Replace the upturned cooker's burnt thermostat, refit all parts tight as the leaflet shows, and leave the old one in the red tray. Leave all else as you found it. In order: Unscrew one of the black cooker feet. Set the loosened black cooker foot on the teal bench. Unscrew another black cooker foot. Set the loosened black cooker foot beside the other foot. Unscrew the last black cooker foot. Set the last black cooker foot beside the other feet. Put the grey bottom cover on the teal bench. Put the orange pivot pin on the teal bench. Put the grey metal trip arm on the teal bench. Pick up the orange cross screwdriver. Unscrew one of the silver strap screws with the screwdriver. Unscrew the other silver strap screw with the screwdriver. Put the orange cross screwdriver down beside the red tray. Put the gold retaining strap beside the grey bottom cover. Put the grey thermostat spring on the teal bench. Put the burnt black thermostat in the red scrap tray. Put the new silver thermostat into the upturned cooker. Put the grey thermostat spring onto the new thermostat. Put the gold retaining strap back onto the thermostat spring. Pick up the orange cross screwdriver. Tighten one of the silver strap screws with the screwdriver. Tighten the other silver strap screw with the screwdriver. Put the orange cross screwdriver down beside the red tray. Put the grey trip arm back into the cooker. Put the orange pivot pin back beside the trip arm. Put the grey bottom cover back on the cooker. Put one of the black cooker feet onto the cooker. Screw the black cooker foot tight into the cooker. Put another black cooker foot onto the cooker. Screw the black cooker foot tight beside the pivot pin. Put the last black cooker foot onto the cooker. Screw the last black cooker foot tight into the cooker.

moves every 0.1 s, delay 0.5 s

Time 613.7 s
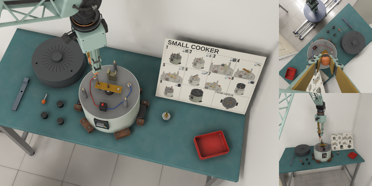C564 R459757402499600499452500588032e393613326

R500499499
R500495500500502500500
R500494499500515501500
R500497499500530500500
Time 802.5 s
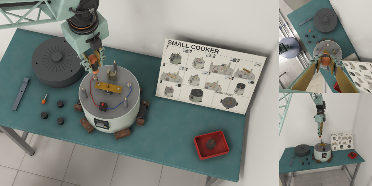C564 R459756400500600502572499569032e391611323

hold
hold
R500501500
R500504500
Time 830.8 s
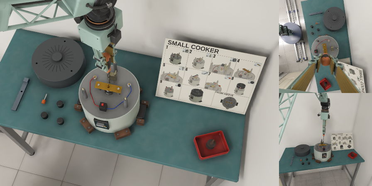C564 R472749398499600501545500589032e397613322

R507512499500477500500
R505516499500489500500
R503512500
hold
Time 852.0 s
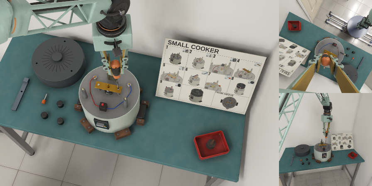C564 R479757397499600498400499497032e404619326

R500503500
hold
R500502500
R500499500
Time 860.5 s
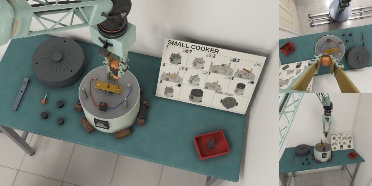C564 R479757397498600500415499553032e405619325

R499497501500468500500
R499500500500461500500
R499499500500461500500
R498499500500460500500
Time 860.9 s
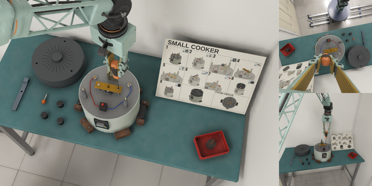C564 R479757397498600499416499554032e404619325

R498500500500460500500
R499500500499460500500
R499499499500460500500
R499500499500461500500
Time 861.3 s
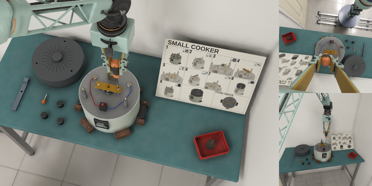C564 R479756397499600499402499518032e404619325

R499500499500461500500
R499500499500460500500
R499500499499460500500
R499499499500460500500
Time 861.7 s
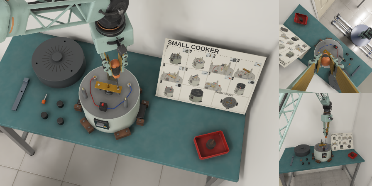C564 R478756397500600498409499459032e403618325

R500500499500460500500
R500499498500460500500
R500500499500460500500
R500500499500460500500
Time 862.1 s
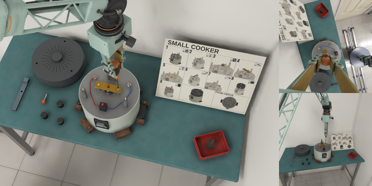C564 R478756397501600498448499415032e402617325

R501500498500460500500
R501500498500460500500
R501500499500460500500
R501500499500460500500
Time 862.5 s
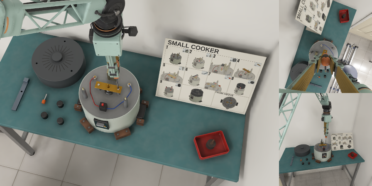C564 R478756396502600499505499400032e401616324

R501499499500460500500
R501499499500460500500
R501499500500460500500
R502500500500460500500
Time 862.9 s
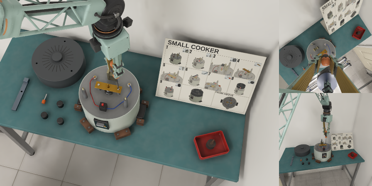C564 R478756396502600500561499421032e401616323

R502500500500460500500
R502500500500460500500
R501500500500460500500
R501500500500460500500
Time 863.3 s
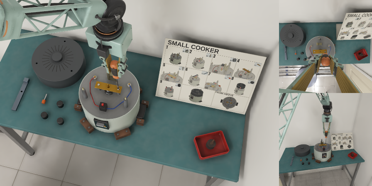C564 R478756395502600501595499469032e402616322

R501500501500460500500
R501500501500460500500
R501500501500463500500
R501500501501477500500
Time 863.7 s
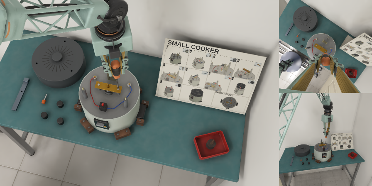C564 R479756395501600502596499528032e402616322

hold
R500500500500499500500
hold
hold
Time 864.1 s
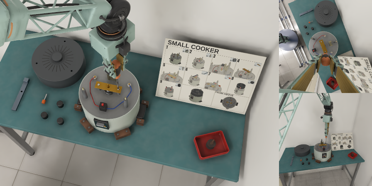C564 R480756396499600502563499578032e403617323

hold
R501501500
R501504500
R500506500500503500500
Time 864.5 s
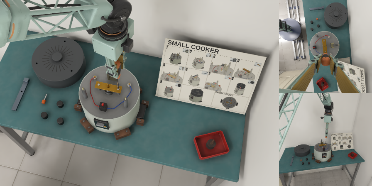C564 R480756396499600502546499589032e404617323

R499505499501517500500
R499503499500532500500
R499503499500539500500
R499503500500540500500
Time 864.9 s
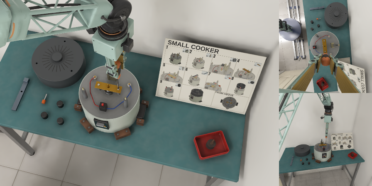C564 R480757396499600502546499589032e404617323

R498503499500540500500
R499503499500541500500
R499503500500541500500
R499503500500541500500
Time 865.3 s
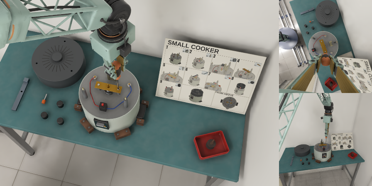C564 R480757395499600503571499570032e404617323

R499503500500541500500
R499503500500541500500
R499503500501540500500
R499503501500540500500
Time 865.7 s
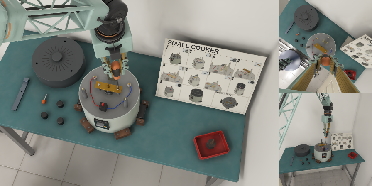C564 R479757395501600502598498518032e403616322

R499503501500541500500
R499503501500541500500
R499503501500540500500
R499503501500541500500
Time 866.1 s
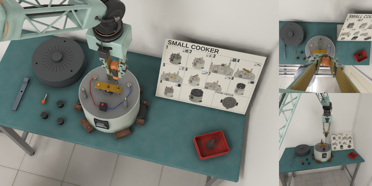C564 R478757395502600501591499459032e402616323

R500503502500541500500
R500503501500540500500
R500503501500540500500
R500503501500541500500
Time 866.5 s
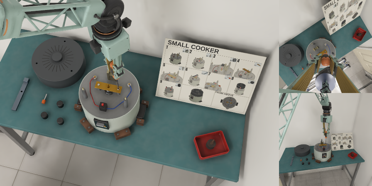C564 R478758396503600500552499415032e401616324

R500503501500541500500
R501503501500541500500
R500503501500540500500
R500503501500541500500
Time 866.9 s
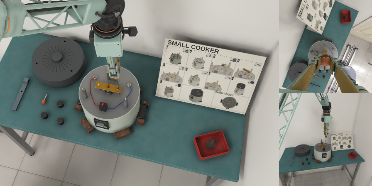C564 R478758396502600498495498400032e402617325

R501503501500541500500
R501503501500540500500
R501503500501540500500
R501503500501541500500
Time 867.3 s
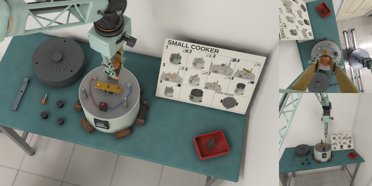C564 R478758397501600498439499421032e403618326

R501503500500541500500
R501503500500541500500
R501503500500540500500
R501503499500538500500
